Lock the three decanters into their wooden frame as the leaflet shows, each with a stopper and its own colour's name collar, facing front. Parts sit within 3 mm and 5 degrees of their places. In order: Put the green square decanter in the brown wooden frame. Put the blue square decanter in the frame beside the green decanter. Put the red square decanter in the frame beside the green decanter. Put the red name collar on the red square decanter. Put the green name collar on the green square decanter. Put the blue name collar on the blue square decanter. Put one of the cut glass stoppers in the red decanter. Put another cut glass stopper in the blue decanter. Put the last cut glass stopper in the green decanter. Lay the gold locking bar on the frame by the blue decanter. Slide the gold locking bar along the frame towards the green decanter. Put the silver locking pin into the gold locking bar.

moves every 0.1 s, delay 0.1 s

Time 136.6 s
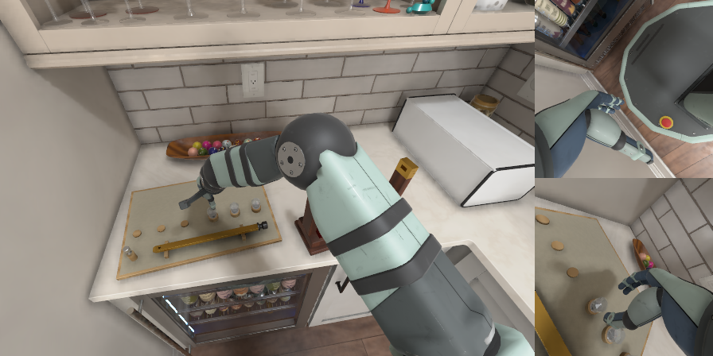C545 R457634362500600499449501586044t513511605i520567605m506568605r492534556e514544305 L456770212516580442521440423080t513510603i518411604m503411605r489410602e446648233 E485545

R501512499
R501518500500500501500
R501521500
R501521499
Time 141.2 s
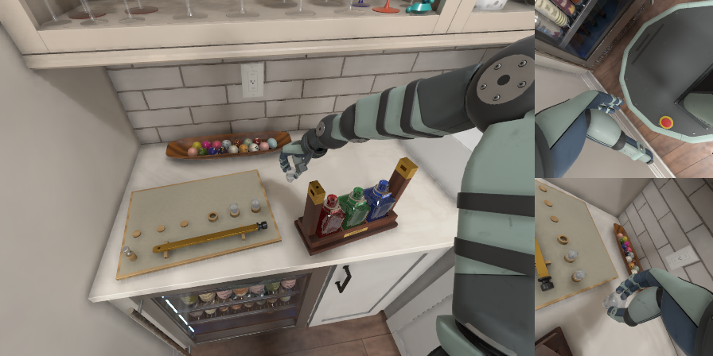C545 R521610369500600500438500579023t512521604i520557605m505556605r492536547e563520296 L456770212516580442521440423080t513510603i518411604m503411605r489410602e446648233 E485545

R540487470500503499500
R532490468500503499500e526488471
R524493470500503499500t501514496i499492498m500494498
R516496477t501512497
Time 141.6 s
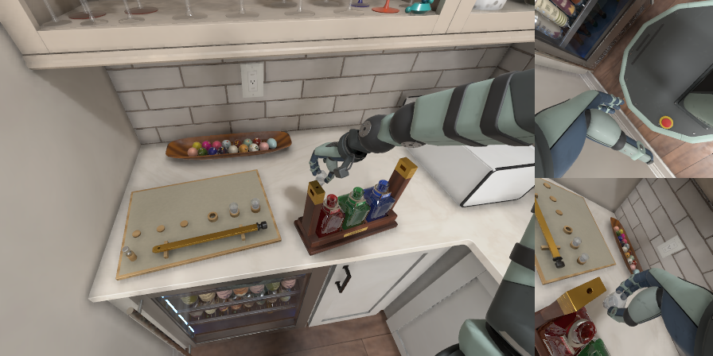C545 R537605357500600500442500582023t512521604i520557605m505556605r492536547e574515284 L456770212516580442521440423080t513510603i518411604m503411605r489410602e446648233 E485545

R510497484500501500500
R505498491
hold
hold
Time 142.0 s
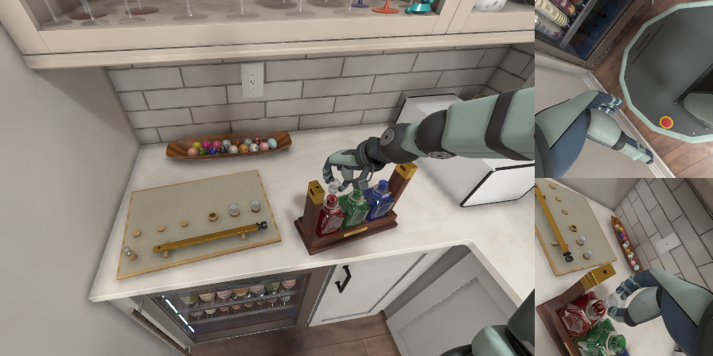C545 R541605351500600500443499582023t512521604i520557605m505555605r492536547e577514280 L456770212516580442521440423080t513510603i518411604m503411605r489410602e446648233 E485545

hold
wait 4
R498499498
hold
hold
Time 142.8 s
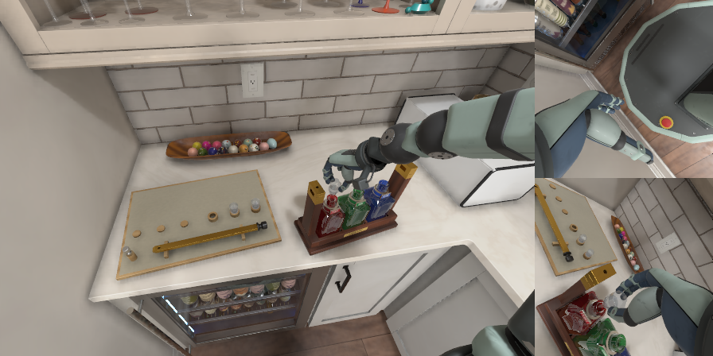C545 R541605351500600500443500582023t512521604i520557605m505555605r492536547e577514280 L456770212516580442521440423080t513510603i518411604m503411605r489410602e446648233 E485545

hold
R501502499499501501500
R502505499498501502500
R502508499499501502500
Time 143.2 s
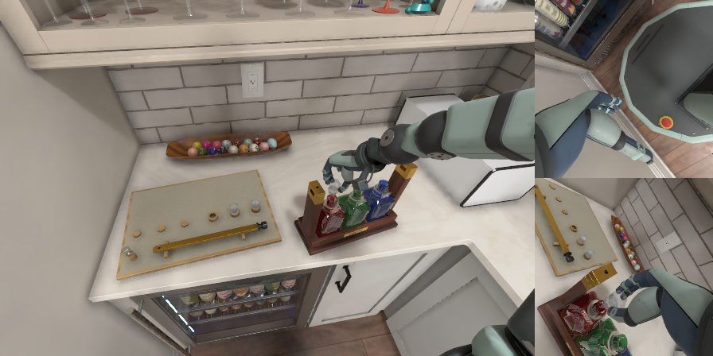C545 R541606351498600499444500583023t512521604i520557605m505555605r492536547e578514281 L456770212516580442521440423080t513510603i518411604m503411605r489410602e446648233 E485545

R502510498499501502500
R501511498
R500510499
R499508499
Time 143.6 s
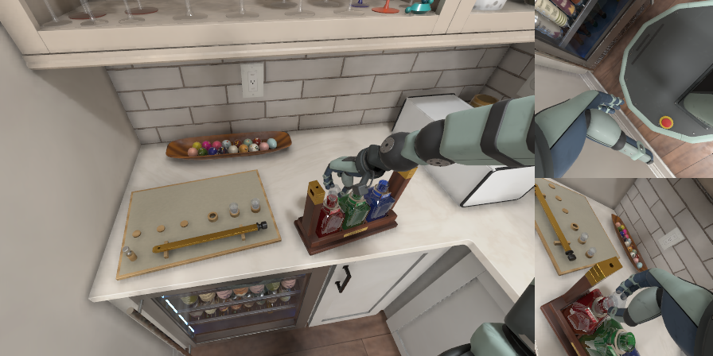C545 R542611351496600498445500583023t512521604i520557605m505555605r492536547e579517283 L456770212516580442521440423080t513510603i518411604m503411605r489410602e446648233 E485545

R498507499
R499504499
R499501498
hold
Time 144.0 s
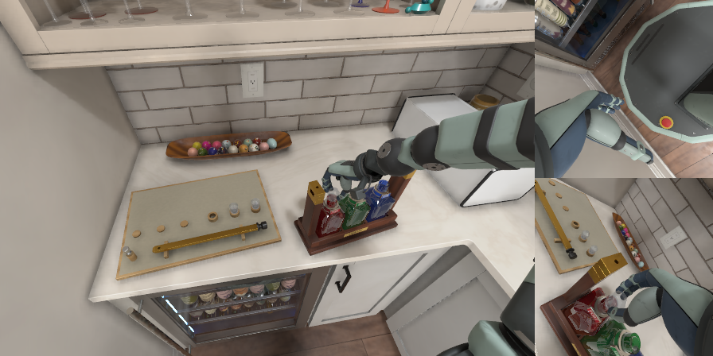C545 R542613351496600498445500583023t512521604i520557605m505555605r492536547e579518285 L456770212516580442521440423080t513510603i518411604m503411605r489410602e446648233 E485545

hold
Rt502510498i500495499m500496499
Rt501503500i500498500m500499500
Rt500499500i500501500m500501500
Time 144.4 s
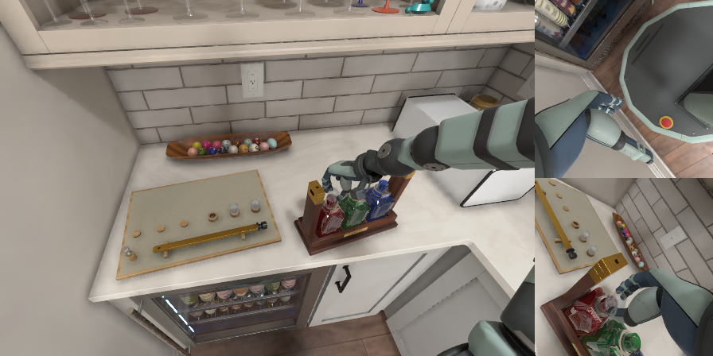C545 R542613351496600498445500583024t512520605i520557606m505556605r492536547e579518285 L456770212516580442521440423080t513510603i518411604m503411605r489410602e446648233 E485545

hold
Rt500499500i500501500m500501500
Rm500501500
Rt500497500i500503500m500503500
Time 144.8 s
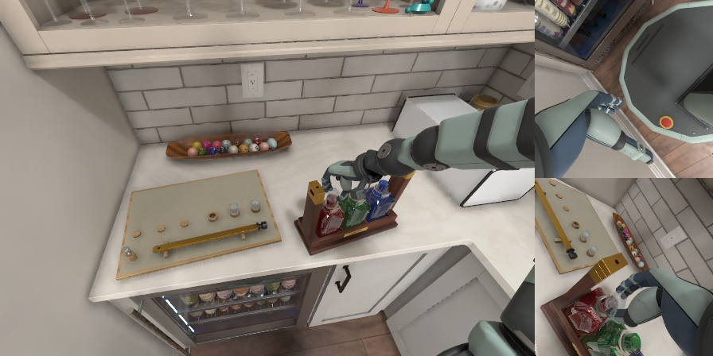C545 R542613351496600498445500583027t512519605i520558606m505557605r492536547e579518285 L456770212516580442521440423080t513510603i518411604m503411605r489410602e446648233 E485545

hold
Rt500499500
Rm500502500r500499503
Rr500498505
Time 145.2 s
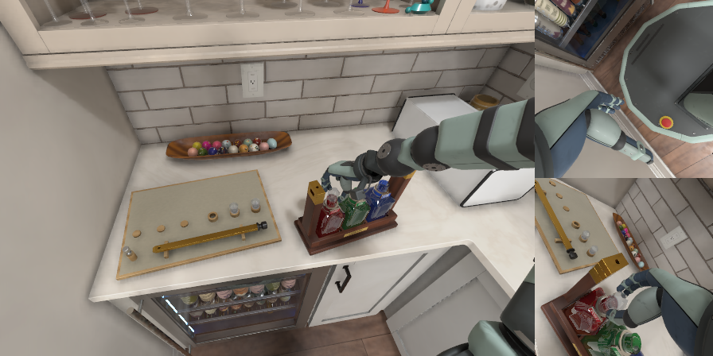C545 R542613351496600498445500583031t512517605i520561606m505560605r492536547e579518285 L456770212516580442521440423080t513510603i518411604m503411605r489410602e446648233 E485545

Rr500498506
Rr500499505
Rr500500504
hold
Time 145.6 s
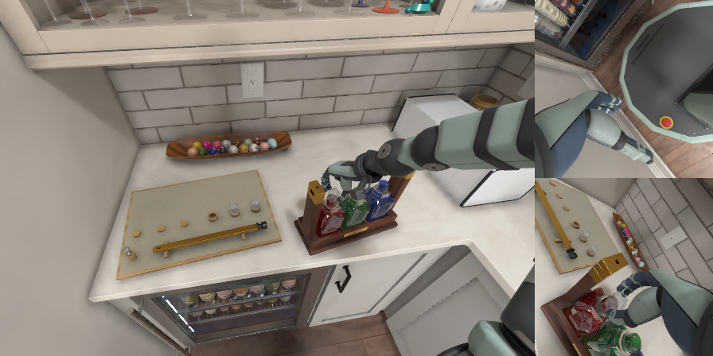C545 R542613351496600498445500583032t512517605i520561606m505561605r492534554e579518285 L456770212516580442521440423080t513510603i518411604m503411605r489410602e446648233 E485545

R500498499t501499500i500501500m500501500
R500494499t501496500i500505500m500505500
R500488499t500495500
R498481501t500496500
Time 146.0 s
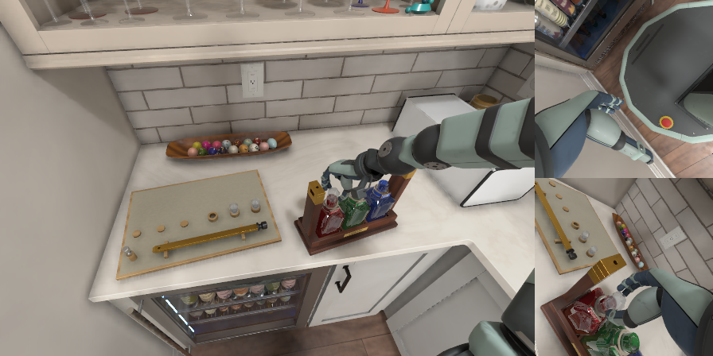C545 R542611351496600498445500583038t513514605i520565606m505565605r492534555e579517283 L456770212516580442521440423080t513510603i518411604m503411605r489410602e446648233 E485545

R495477504t500499500i500500499m500500499
R488482512501501500500t500498500i500502500m500502500
R481490521501503499500
R473496529501504498500
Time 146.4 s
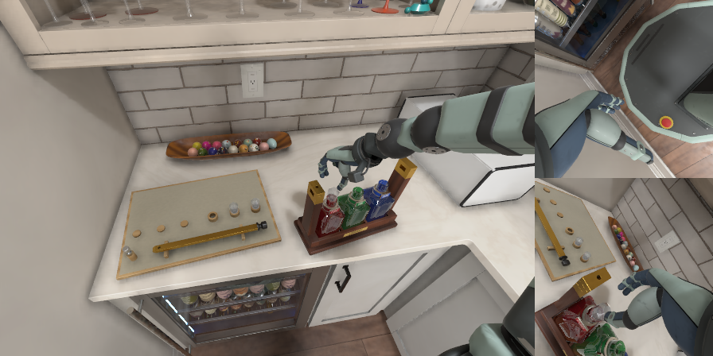C545 R537604357497600499446500584043t512512605i520567605m505567605r492534555e574515284 L456770213516580442522440423080t513510603i518411604m503411605r489410602e446648233 E485545

R465500532501505498500
R458509526501506498500
R455517518501506499500
R454522510502506500500
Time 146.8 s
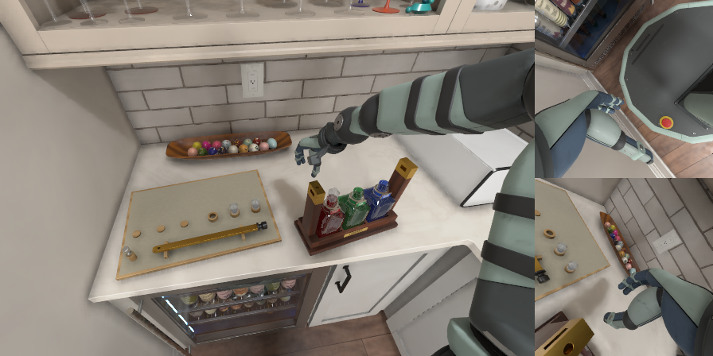C545 R521607369500600499453501588044t512511605i520568606m505568605r492534555e558518295 L456770212516580442521440423080t513510603i518411604m503411605r489410602e446648233 E485545

R455525505501507500500
R455527503501507500500
R455527502501508500500
R454527499500508500500
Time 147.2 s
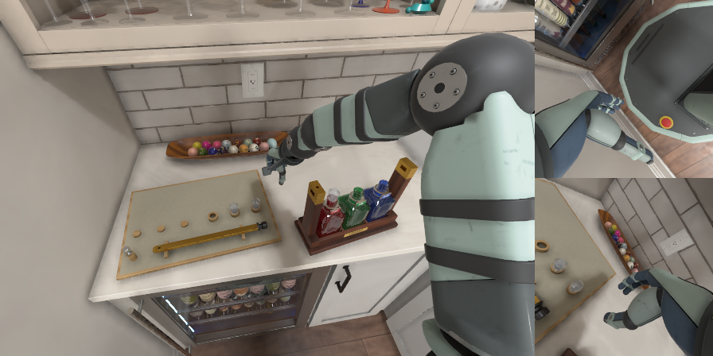C545 R501619371500600500463500593044t512511605i520568606m505568605r492534555e541526302 L456770212516580442521440423080t513510603i518411604m503411605r489410602e446648233 E485545

R454525496500508501500
R456523494500509501500
R460521492500509500500
R467517492500507500500
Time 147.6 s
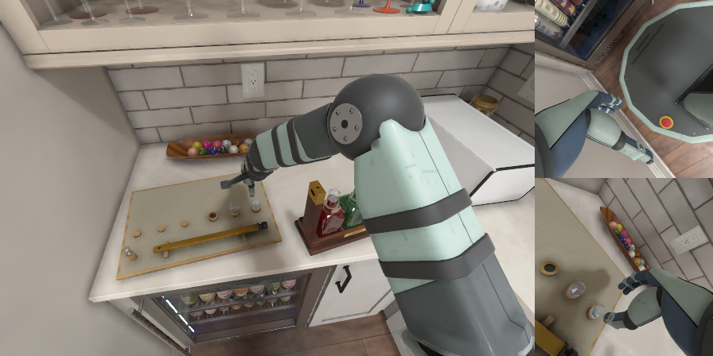C545 R482630369500600499476501597044t512511605i520568606m505568605r492534555e524535305 L456770212516580442521440423080t513510603i518411604m503411605r489410602e446648233 E485545

R474513493501506501500
R484508495501504501500
R491505497500502500500
R497502498
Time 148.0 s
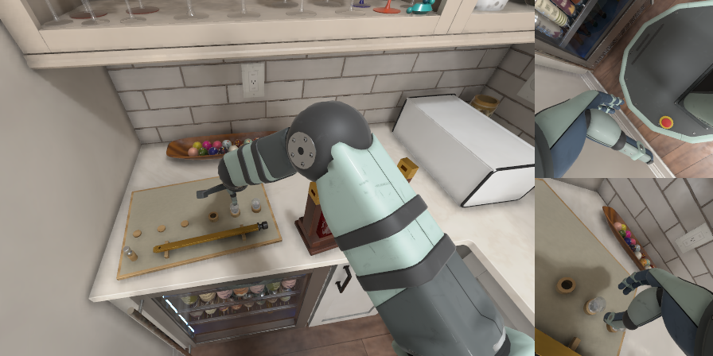C545 R474634367499600499482501598044t512511605i520568606m505568605r492534555e516540304 L456770212516580442521440423080t513510603i518411604m503411605r489410602e446648233 E485545

hold
hold
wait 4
R502499500
hold
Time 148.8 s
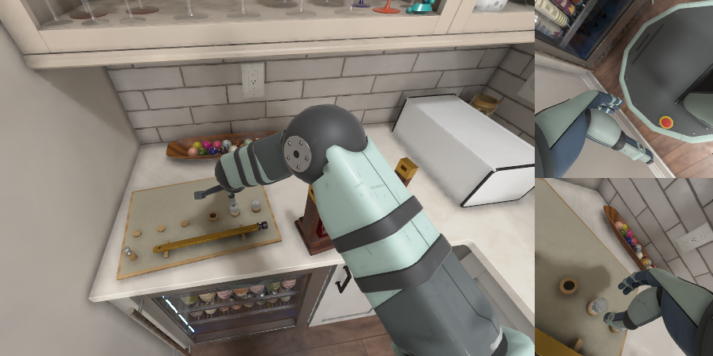C545 R474635367499600499482501598044t512511605i520568606m505568605r492534555e516541304 L456770212516580442521440423080t513510603i518411604m503411605r489410602e446648233 E485545

hold
hold
R501500501500502500500
R503500503500505500500
R505501507501509500500
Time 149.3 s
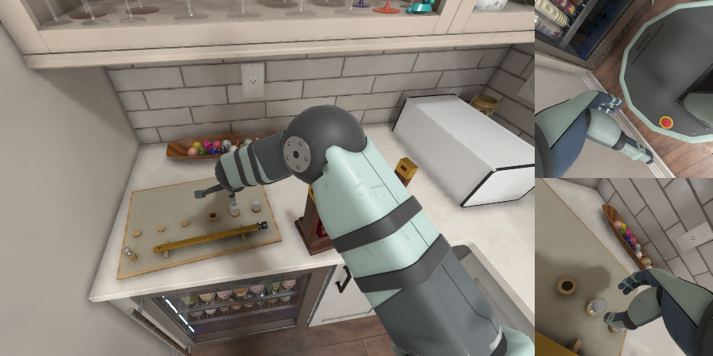C545 R474635368499600499485501599044t512511605i520568606m505568605r492534555e516541304 L456770212516580442521440423080t513510603i518411604m503411605r489410602e446648233 E485545

R508501512501512500500
R513500515500514499500
R517499517500515499500
R518499515500514500500
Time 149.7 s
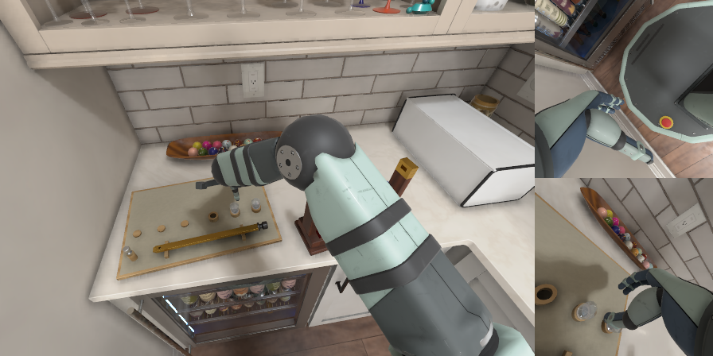C545 R479635375500600500505500600044t512511605i520568606m505568605r492534555e514546306 L456770212516580442521440423080t513510603i518411604m503411605r489410602e446648233 E485545

R517498512501511500500
R512498507501507500500
R508498504500504500500
hold
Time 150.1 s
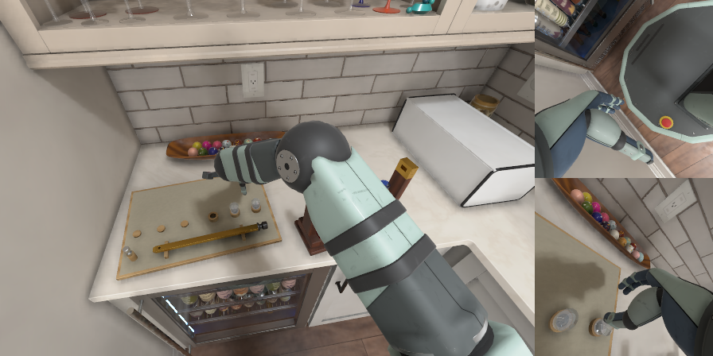C545 R484635379500600500517500598044t512511605i520568606m505568605r492534555e514548307 L456770212516580442521440423080t513510603i518411604m503411605r489410602e446648233 E485545

hold
hold
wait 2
R505499501
R510499504
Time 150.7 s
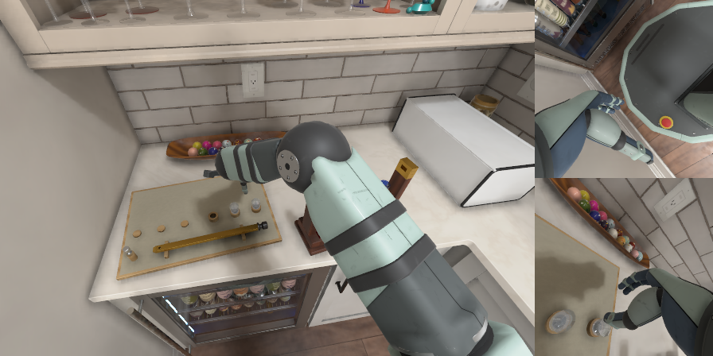C545 R485635379500600500517500598044t512511605i520568606m505568605r492534555e515548307 L456770212516580442521440423080t513510603i518411604m503411605r489410602e446648233 E485545

R518499508
R524500511
R526499512
R524499511
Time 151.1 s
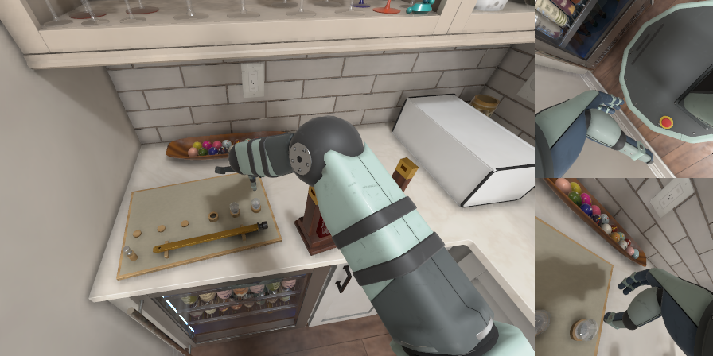C545 R493635384500600500517500598044t512511605i520568606m505568605r492534555e520547310 L456770212516580442521440423080t513510603i518411604m503411605r489410602e446648233 E485545

R517499508
R510499504
R505499501
hold
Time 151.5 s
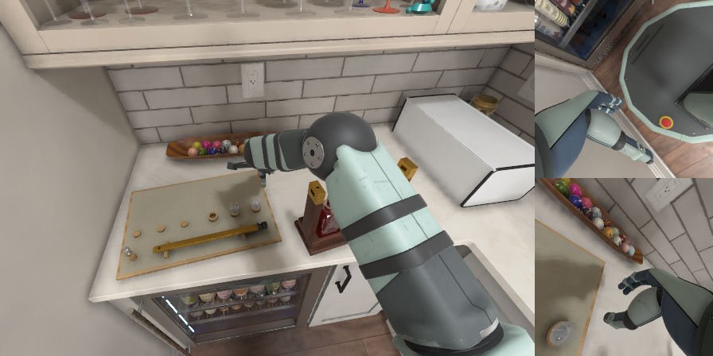C545 R498635387500600500517500598044t512511605i520568606m505568605r492534555e523547311 L456770212516580442521440423080t513510603i518411604m503411605r489410602e446648233 E485545

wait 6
R500499499
hold
R500500498
hold
R500499498
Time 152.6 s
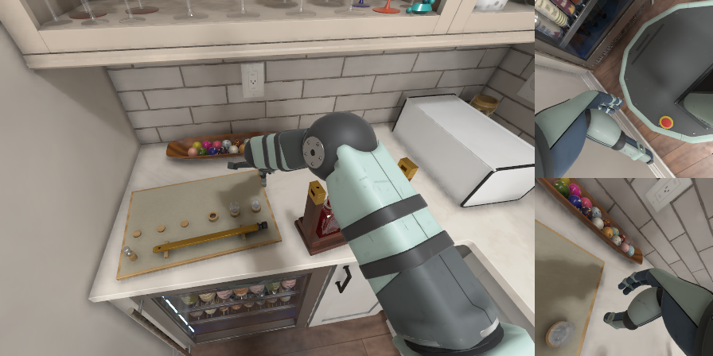C545 R498635386500600500517500598044t512511605i520568606m505568605r492534555e523547311 L456770212516580442521440423080t513510603i518411604m503411605r489410602e446648233 E485545

R498499495
R495499490
R491499482
R487499475
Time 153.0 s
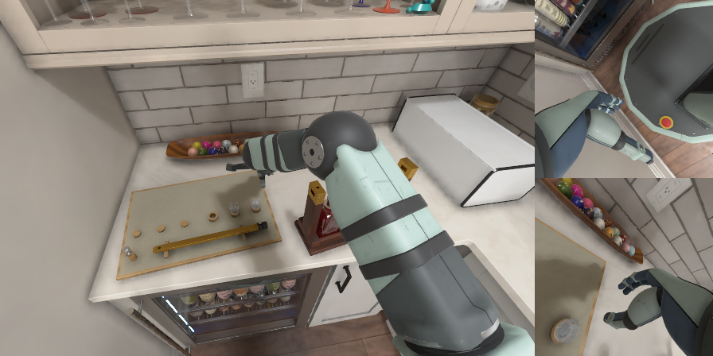C545 R496635384500600500517500598044t512511605i520568606m505568605r492534555e522545309 L456770212516580442521440423080t513510603i518411604m503411605r489410602e446648232 E485545

R487499473
R488499475
R492499482499500501500
R495499489
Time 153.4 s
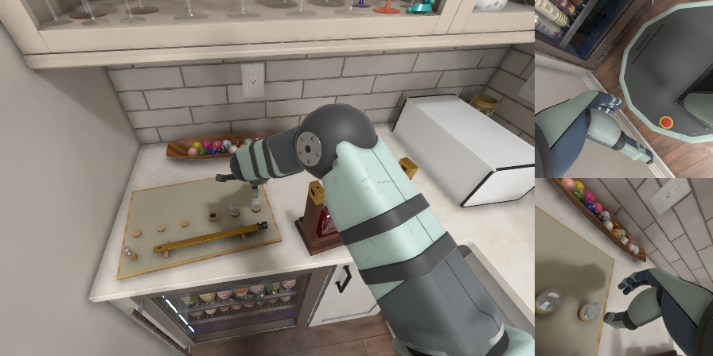C545 R491635374500600500518500598044t512511605i520568606m505568605r492534555e519541306 L456770212516580442521440423080t513510603i518411604m503411605r489410602e446648233 E485545

hold
hold
hold
hold
hold
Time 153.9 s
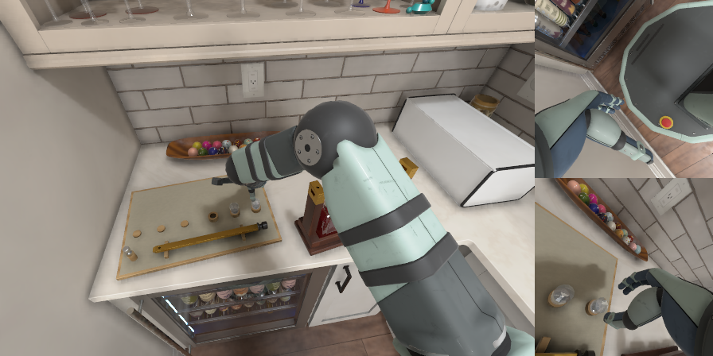C545 R490635372499600499518501598044t512511605i520568606m505568605r492534555e519541306 L456770212516580442521440423080t513510603i518411604m503411605r489410602e446648233 E485545

R500505498
R500511498
R500518499
R500521499
